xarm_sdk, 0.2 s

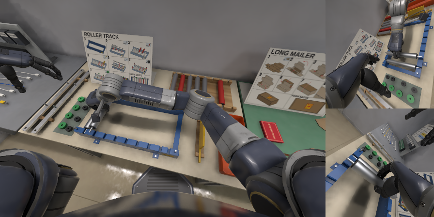R 409 292 99, 17 7 -98, 20 97 10, 25, tips 15 28 124, 23 67 125, 6 67 125, -10 42 56, -22 42 51. L 414 450 263, 0 0 -100, -58 82 0, 96, tips 15 12 123, 21 -106 124, 4 -106 125, -13 -107 122, -28 -104 102. Base. Head 0 56. Camera 104 4 559, 56 0 -83, 0 -100 0
right.set_servo_cartesian([408.7, 292.2, 99.2, 173.9, 9.0, 167.2])
right.set_gripper_position(219)
right.move_thumb(14.6, 27.6, 123.9)
right.move_index(22.6, 67.5, 124.9)
right.move_middle(6.2, 67.1, 124.7)
right.move_ring(-10.0, 42.2, 55.9)
right.move_little(-22.0, 41.7, 50.6)
left.set_servo_cartesian([413.6, 450.1, 263.3, -180.0, -0.1, -144.7])
left.set_gripper_position(850)
left.move_thumb(15.1, 12.0, 123.1)
left.move_index(21.1, -105.7, 124.2)
left.move_middle(4.0, -106.2, 125.3)
left.move_ring(-12.5, -106.9, 121.5)
left.move_little(-28.1, -104.4, 102.2)
base.move(0.0, 0.0, 0.0)
head.move(0.0, 56.1)

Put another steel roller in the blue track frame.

right.set_servo_cartesian([409.9, 292.3, 86.4, 173.5, 9.0, 167.1])
right.set_gripper_position(86)
right.move_thumb(19.9, 67.0, 105.2)
right.move_index(20.7, 47.0, 117.9)
right.move_middle(5.4, 47.8, 116.5)
right.move_ring(-10.5, 41.7, 56.6)
right.move_little(-21.6, 41.8, 50.5)
left.set_servo_cartesian([413.8, 449.2, 263.7, -180.0, 0.0, -144.7])
base.move(-0.1, 0.0, 0.0)
head.move(0.1, 56.0)
